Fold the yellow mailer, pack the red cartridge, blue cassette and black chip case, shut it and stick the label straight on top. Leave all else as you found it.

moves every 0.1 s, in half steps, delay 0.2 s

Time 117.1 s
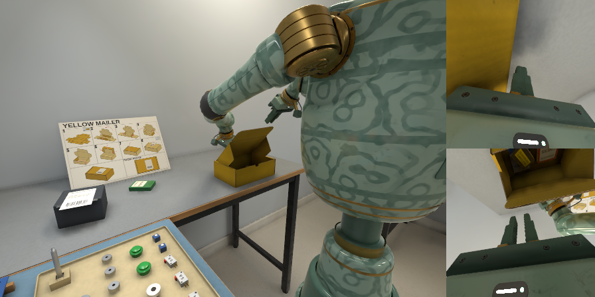C514 R547527474459572557419500442015e623516478 L506579497511596526443485581000e493506414

R473514447
R482510460
R492504479
hold
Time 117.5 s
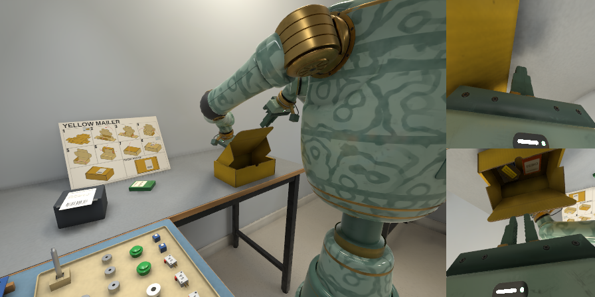C514 R540530461460572557419500442015e613519472 L506579497511596526443485581000e493506414

R500500500
hold
hold
R491504511
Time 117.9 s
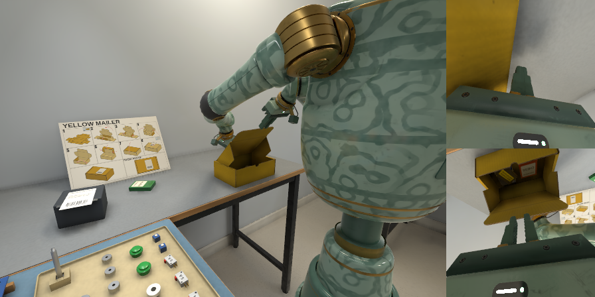C514 R539530460459572557419500442015e613520471 L506579497511596526443485581000e493506414

R482508524
R482512524
R488514517
R500516504498500500500
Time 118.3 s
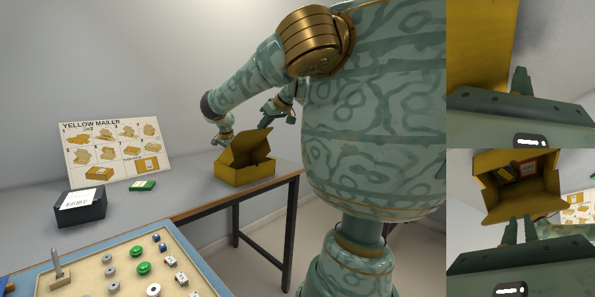C514 R537532463459572557419500442015e613518473 L506579497511596526443485581000e493506414

R505524494
R507532491
R507538491498500498500
R507544493
